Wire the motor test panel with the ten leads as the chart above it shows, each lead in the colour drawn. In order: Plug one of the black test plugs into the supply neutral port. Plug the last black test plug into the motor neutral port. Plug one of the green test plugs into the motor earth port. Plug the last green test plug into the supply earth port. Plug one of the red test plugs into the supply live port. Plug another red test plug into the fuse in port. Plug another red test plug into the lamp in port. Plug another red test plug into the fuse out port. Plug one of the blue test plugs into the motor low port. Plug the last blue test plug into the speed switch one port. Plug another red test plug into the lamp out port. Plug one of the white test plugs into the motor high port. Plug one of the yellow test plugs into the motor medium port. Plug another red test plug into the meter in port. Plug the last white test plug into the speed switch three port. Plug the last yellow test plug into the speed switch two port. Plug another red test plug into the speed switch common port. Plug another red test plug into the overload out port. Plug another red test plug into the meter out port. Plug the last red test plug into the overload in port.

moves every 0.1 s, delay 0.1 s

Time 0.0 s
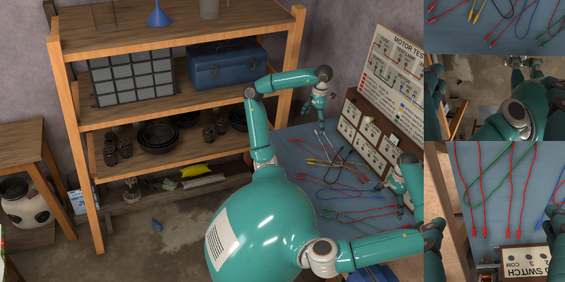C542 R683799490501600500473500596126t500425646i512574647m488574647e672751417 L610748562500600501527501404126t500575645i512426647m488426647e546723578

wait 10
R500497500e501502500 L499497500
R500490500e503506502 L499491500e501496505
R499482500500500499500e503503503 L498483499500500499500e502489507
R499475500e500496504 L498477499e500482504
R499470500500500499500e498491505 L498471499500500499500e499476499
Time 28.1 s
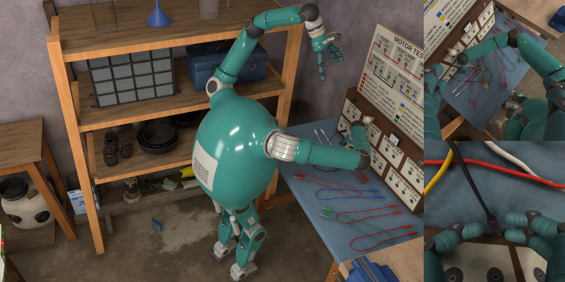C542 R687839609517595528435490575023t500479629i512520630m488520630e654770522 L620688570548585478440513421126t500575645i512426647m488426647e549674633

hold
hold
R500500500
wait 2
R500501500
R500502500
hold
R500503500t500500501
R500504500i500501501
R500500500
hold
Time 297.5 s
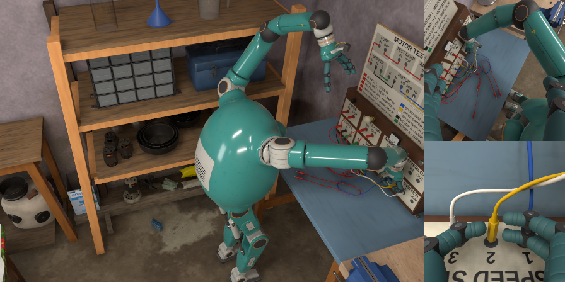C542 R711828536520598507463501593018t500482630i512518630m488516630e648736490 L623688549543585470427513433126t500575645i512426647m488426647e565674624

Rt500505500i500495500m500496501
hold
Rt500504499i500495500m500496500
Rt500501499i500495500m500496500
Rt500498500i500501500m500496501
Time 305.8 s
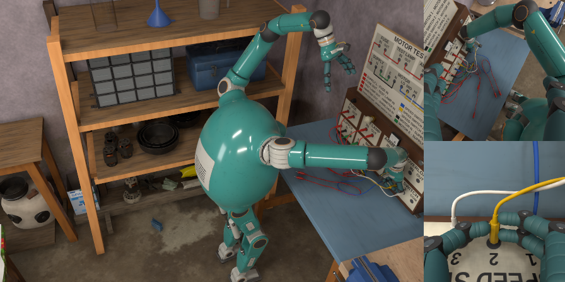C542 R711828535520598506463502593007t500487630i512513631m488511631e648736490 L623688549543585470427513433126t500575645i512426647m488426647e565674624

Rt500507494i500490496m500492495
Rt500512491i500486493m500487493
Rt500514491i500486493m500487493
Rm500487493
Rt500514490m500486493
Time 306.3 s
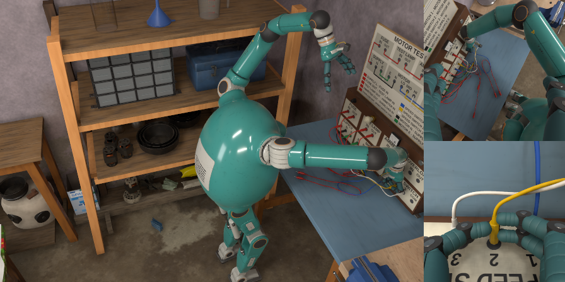C542 R711829535520598506463502593005t500488629i512510630m488511630e648736490 L623688549543585470427513433126t500575645i512426647m488426647e565674624

Rt500515490
Ri500487493
hold
R501501499
R501500499
R503500499
R507500501
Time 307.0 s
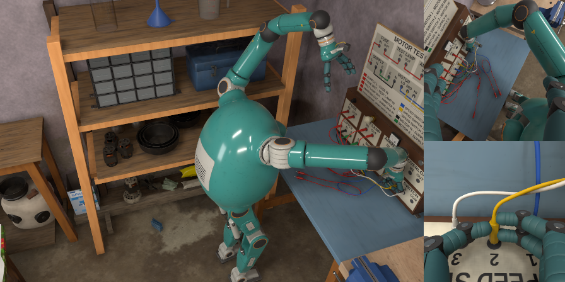C542 R711828535520598506463502593004t500489629i512510631m488511631e648736490 L623688549543585470427513433126t500575645i512426647m488426647e565674624

R511500502
R513500503i500486492m500485492
R515499504501501499500
R516499504
R516499504
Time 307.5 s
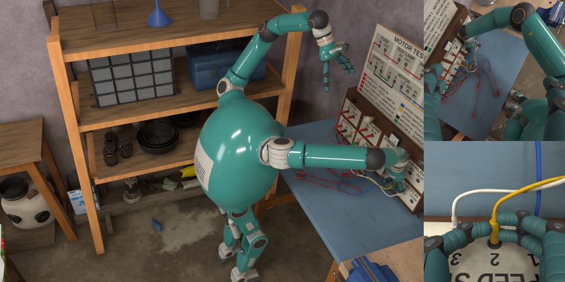C542 R712829535518598505463502593004t500489629i512510631m488511631e649738492 L622688549543585470427513433126t500575645i512426647m488426647e565674624

hold
R510500501
R505500500
R503500499
hold
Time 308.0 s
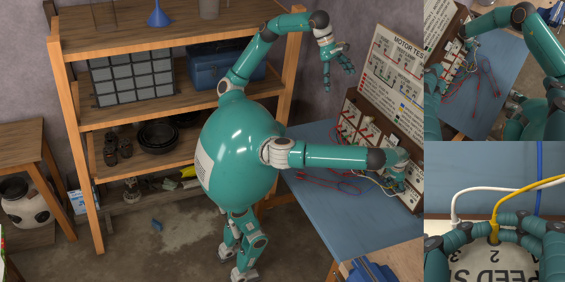C542 R713828536520598506463502593004t500489629i512510630m488510631e649737491 L623688549543585470427513433126t500575645i512426647m488426647e565674624

hold
R503500500
R502500499t500513491i500488493m500488492
R500501499t500504496i500497497m500496496
Rt500495501i500505500m500504499
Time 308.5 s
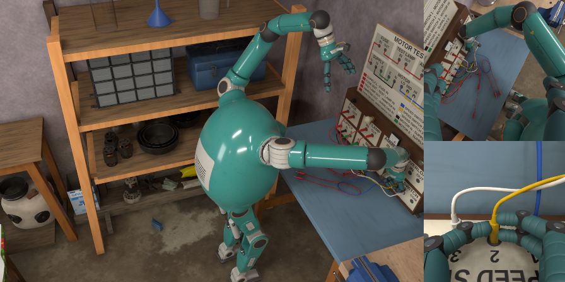C542 R713828536520598506463501593004t500489629i512510630m488511631e649737491 L623688549543585470427513433126t500575645i512426647m488426647e565674624

R499499498t500492501i500508500m500507500
R494491497t500492502i500508501m500507501
R487482496500498500500t500493501
R475475500501487500500i500501500m500502500e489477480
R463473505501475501500t500500499
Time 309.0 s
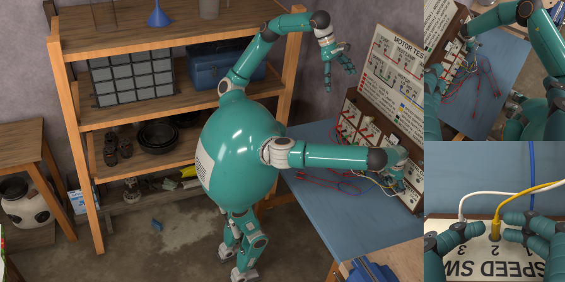C542 R707822535520598508456501590021t500480630i512518631m488518631e646731485 L623688549543585470427513433126t500575645i512426647m488426647e565674624

R454481511501467501500
R449492516501464501500t500502500
R448497520501463501500e492494486
R448499522500463502500e495495493
R448500522500463502500e498498497
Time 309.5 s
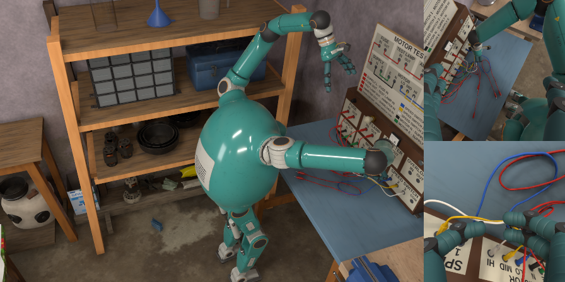C542 R680816544509598519411500545019t500481630i512518631m488518631e640726475 L623688549543585470427513433126t500575645i512426647m488426647e565674624

R448500522501464502500e500499501
R447501522501464502500e503501506
R448500523500463502500e505499510
R447500523500463502500e507500515
R448500523500464502500e508499519
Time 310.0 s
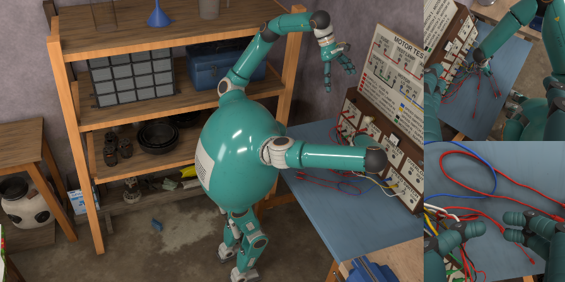C542 R654816554494598520401497485019t500482630i512518631m488518631e641725477 L623688549543585470427513433126t500575645i512426647m488426647e565674624

R448500522500464501500
R448501522499463501500
R448504522499463502500
R450508522499464502500e512505544
R459521518499468501500e511512545
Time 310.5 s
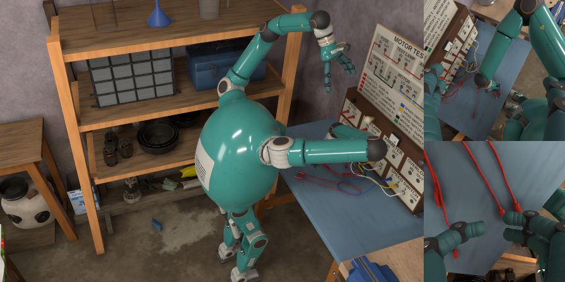C542 R626817566481598510433495426019t500482630i512518631m488518631e647726492 L623688549543585470427513433126t500575645i512426647m488426647e565674624

R471532513500473501500e509521540
R485533507500484501500
R496528502
R500516500
hold
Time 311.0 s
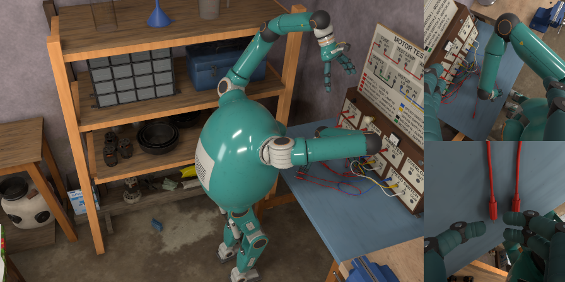C542 R616832571478598503460493409019t500482630i512518631m488518631e651736510 L623688549543585470427513433126t500575645i512426647m488426647e565674624

hold
R501500499500500500500
hold
R500500500
R500501500
R501509500
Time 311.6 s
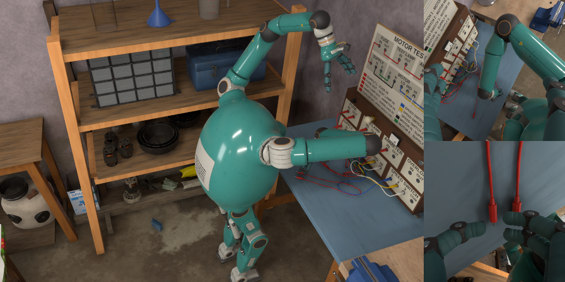C542 R616832571478598503460494409019t500482630i512518631m488518631e651736510 L623688549543585470427513433126t500575645i512426647m488426647e565674624

R503518500
R502519500
R501516501501501499500
R501510503501503499500
R502506505500504500500
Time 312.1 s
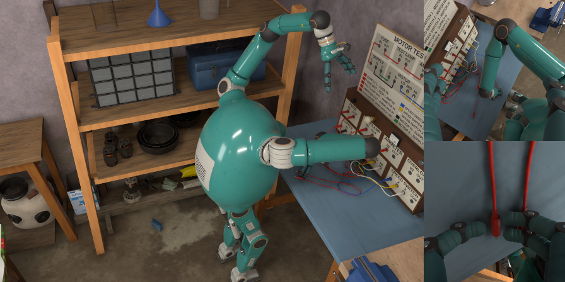C542 R617840571479598504459494409019t500482630i512518631m488518631e652742511 L623688549543585470427513433126t500575645i512426647m488426647e565674624

R503502507500507500500
R503501506500508500500e500499504
R501503504500506500500m500499500
R500504502
R500503500
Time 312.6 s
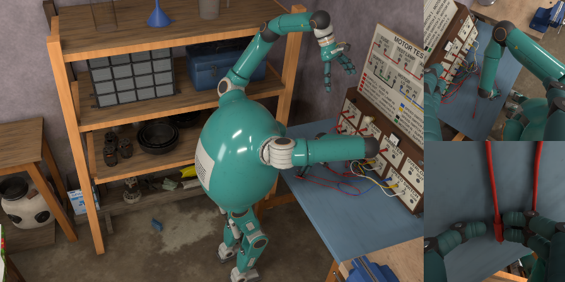C542 R618841574479598505449494414018t500482629i512517630m488518631e652742513 L623688549543585470427513433126t500575645i512426647m488426647e565674624

Ri500500501
Rt500499501
Ri500500502
Rt500503501i500497502m500496500
Rt500504500i500496501m500495500
Rt500504500i500496501m500495500
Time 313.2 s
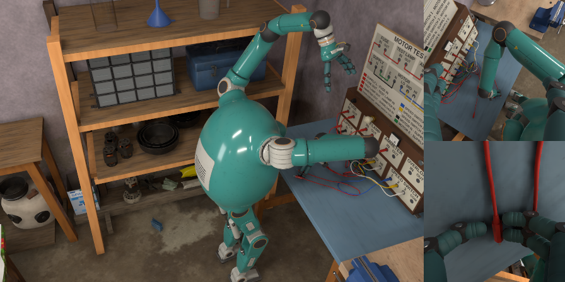C542 R618841574479598506449494414015t500483629i512516630m488516631e652742513 L623688549543585470427513433126t500575645i512426647m488426647e565674624

Rt500503500i500496501m500495500
Rt500503500i500496501m500495500
Rt500498500i500496501m500501500
Ri500496501
Rt500502499i500500501m500497498
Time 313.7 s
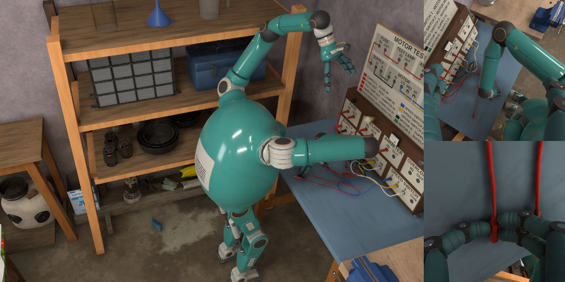C542 R618841574479598506449494414008t500486629i512511629m488512631e652742513 L623688549543585470427513433126t500575645i512426647m488426647e565674624

Rt500509496i500496499m500491496
Rt500515492i500492496m500487494
R500500500t500515491i500490495m500487493
R500491500i500489495m500486493
R501478500t500515490i500489494
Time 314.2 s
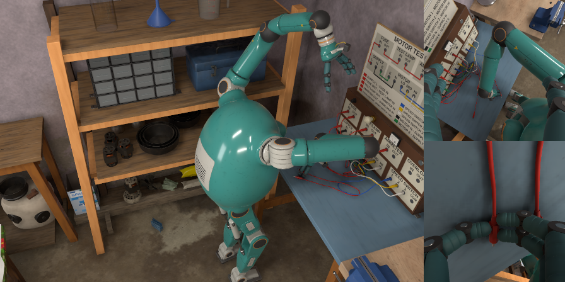C542 R617841574479598505449494414005t500488629i512510629m488511630e652742512 L623688549543585470427513433126t500575645i512426647m488426647e565674624

R502463499500505500500t500512492i500491495m500488494
R504454496501511500500t500511494i500492496m500489495e494468480
R514455488501519500500
R525461479501526500500t500513492i500490495m500487494
R536476471500530500500t500514490i500489493m500486492
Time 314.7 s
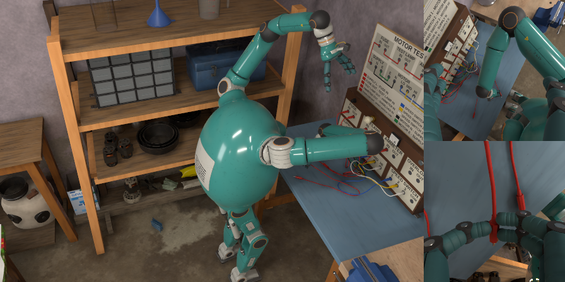C542 R622821570482598511432496427005t500488629i512510630m488510631e648727497 L623688549543585470427513433126t500575645i512426647m488426647e565674624

R542490466500530500500t500512493i500491495m500488494
R545498464500530499500e483495455
R545500464500530499500
R545500465500530499500
R545501465500530499500
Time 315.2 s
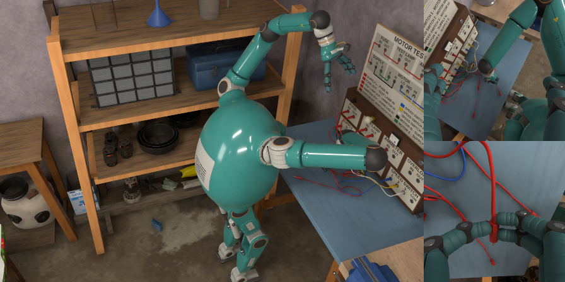C542 R645816552491598520403497474005t500488630i512510630m488510631e639725473 L623688549543585470427513433126t500575645i512426647m488426647e565674624

R545501465500530499500
R545500465500529499500e487499481
R545500465499529499500
R545500466499530498500
R544500465499530498500
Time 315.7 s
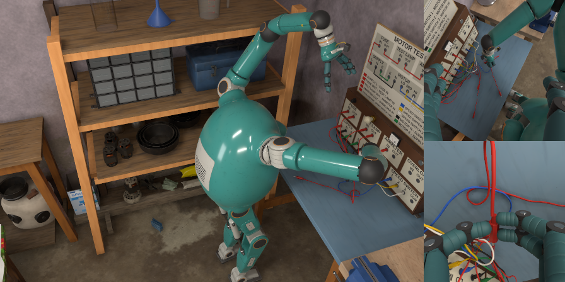C542 R669816534504598521404498529005t500488630i512510630m488510631e633726463 L623688549543585470427513433126t500575645i512426647m488426647e565674624

R545500465500530499500
R545500466500530499500
R545501467499529499500e504502504
R546505469498529499500t500513491i500490494m500487493e509502511
R547510475499529499500t500513492e515506518
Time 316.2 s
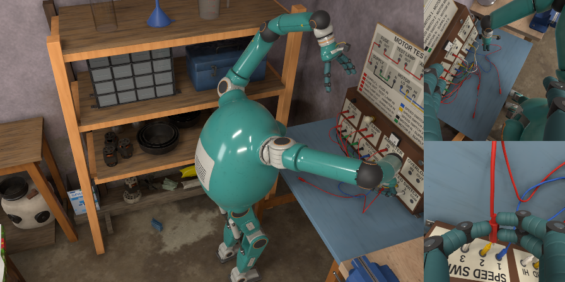C542 R694817515516598514434500575005t500488630i512510630m488510631e634728464 L623688549543585470427513433126t500575645i512426647m488426647e565674624

R544518485499525499500t500514491i500489494m500486493
R537524495499519499500t500516489i500488493m500485491
R527522502499511499500i500487492m500484491
R518517504
R508509504500500499500t500515490i500489493m500485492
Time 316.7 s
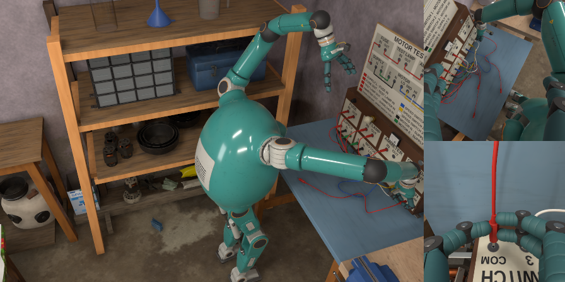C542 R713827509520598506463501593004t500488630i512509630m488510631e643736475 L623688549543585470427513433126t500575645i512426647m488426647e565674624

R502503502t500512492i500491495m500488494
hold
hold
R501500500500500499500
R503500500
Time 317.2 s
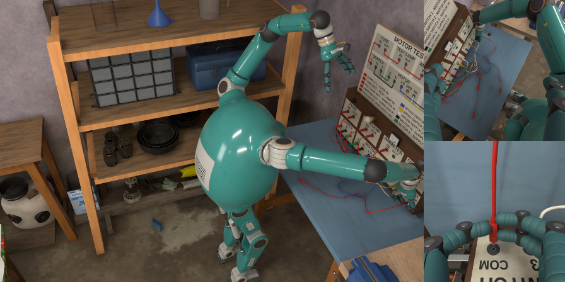C542 R714828510521598507463501593004t500488630i512509631m488510631e643737476 L623688549543585470427513433126t500575645i512426647m488426647e565674624

R506500501
R507500503
R507500503
R507500503
R508500503
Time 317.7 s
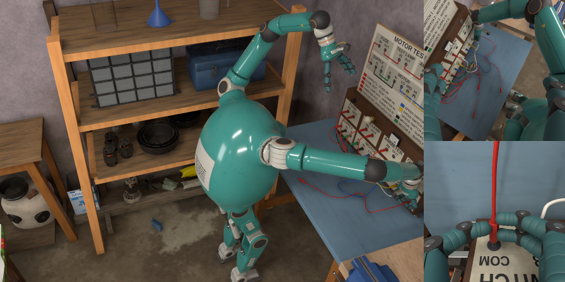C542 R717828511521598507463502593004t500488630i512509631m488510631e645739478 L623688549543585470427513433126t500575645i512426647m488426647e565674624

R511499503t500514491i500490494m500486493
R512500504t500515490i500488493m500485492
R513499505t500517489i500487492m500484491
R515499505
R513500504
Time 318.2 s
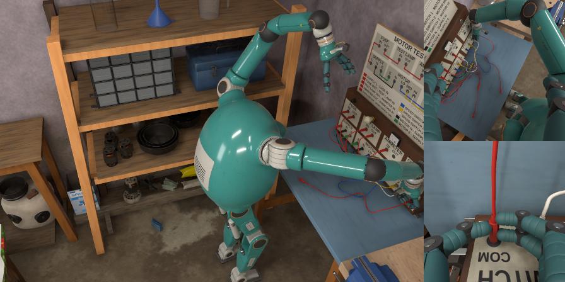C542 R720828512520598506463502593004t500488630i512509631m488510631e646741482 L622688549543585470427513433126t500575645i512426647m488426647e565674624

R513500504
hold
R508500502
R504500501
R503500501
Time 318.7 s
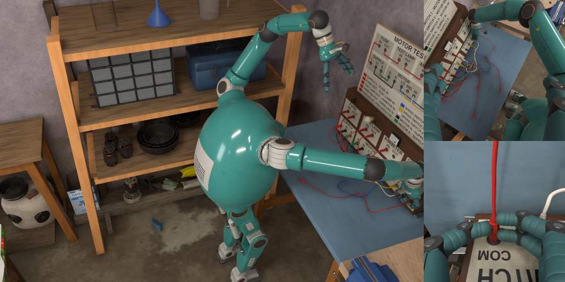C542 R720828512521598506463502593004t500488630i512509631m488510631e646741481 L622688549543585470427513433126t500575645i512426647m488426647e565674624

hold
hold
R502500501t500516489
R500500500t500511492i500492495m500489494
Rt500501497i500501498m500500497
R499499500t500494499i500507500m500507499e500495501
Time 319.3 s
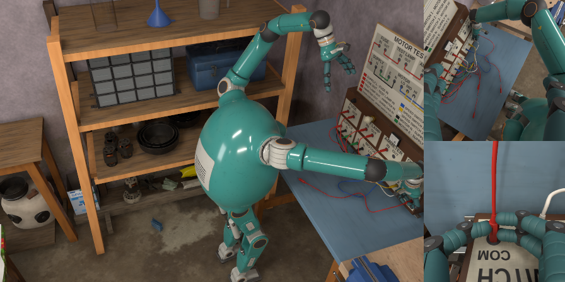C542 R720828512521597507463502593004t500488630i512509631m488510631e646740480 L623688549543585470427513433126t500575645i512426647m488426647e565674624

R494491499t500493500i500508500m500508499
R487481497500498500500t500493502i500508501m500507501
R475475499500490500500t500497501i500504501m500503501
R463475505501481501500i500501500
R454482513501475501500
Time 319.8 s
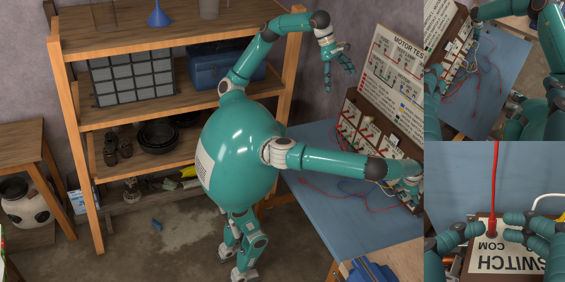C542 R714821512521597508458502591020t500481630i512518631m488518631e642734474 L623688549543585470427513433126t500575645i512426647m488426647e565674624

R450491519501473501500t500501500e482487478
R449498523500472502500e486491484
R449499524500472502500e489494488
R448501524500472502500e491498489
R449499524501472501500e493496493
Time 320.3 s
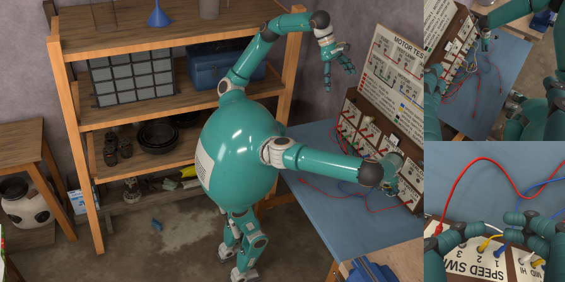C542 R685816523512598518417500556019t500481630i512518631m488518631e632727462 L623688549543585470427513433126t500575645i512426647m488426647e565674624

R449502523501472502500
R450500524501472502500
R449500525500472502500
R449501525500472502500
R449501525500472502500e509497514
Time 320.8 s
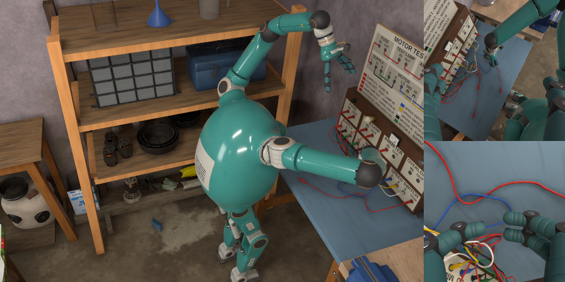C542 R658816536499598522400498507019t500482630i512518631m488518631e632726462 L623688549543585470427513433126t500575645i512426647m488426647e565674624

R450500524499473502500
R449500525499472501500
R449501525500472501500
R450503525500473502500
R451508524499473502500e521502541
